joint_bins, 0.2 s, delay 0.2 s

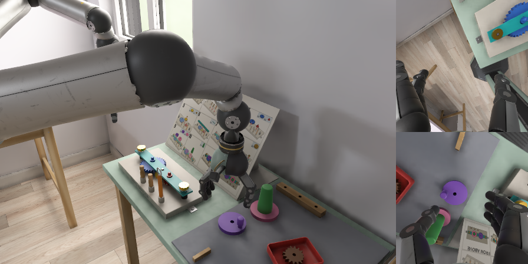R joints 109 34 -127 85 -65 19 16, 596 -267 896, -2 2 -100, -55 83 2, 90, tips 0 -55 145, 23 53 147, 0 53 147, -23 52 147. L joints 125 46 -127 117 -71 17 -139, 477 259 974, 0 1 -100, -43 -90 0, 126, tips 0 76 145, 23 -103 129, 0 -74 147, -23 -102 129. Torso joints 713. Base. Camera 215 -770 1422, 45 76 -47, 86 -51 -1

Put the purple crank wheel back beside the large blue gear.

129 127 123 126 132 129 102 183 128 128 128 128 128 128 128 128 128 128 128 128 128 128 128 128 128 128 128 255 128 128 128 128 128 128 128 128 128 128 128 128 128 128 128 128
